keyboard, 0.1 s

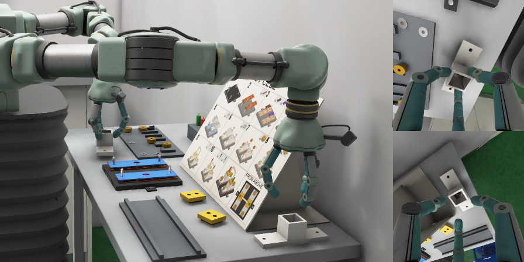R 204 436 1170, 0 100 0, -65 0 -76, 56, tips 0 -36 146, 32 18 147, -31 18 147. L -225 480 1691, 0 100 -1, -46 -1 -89, 39, tips 0 28 146, 22 -11 145, -26 -16 146. Base. Camera 535, 1 27 96, 100 -4 0

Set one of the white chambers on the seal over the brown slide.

L> d6 r12 s9 q5 x15
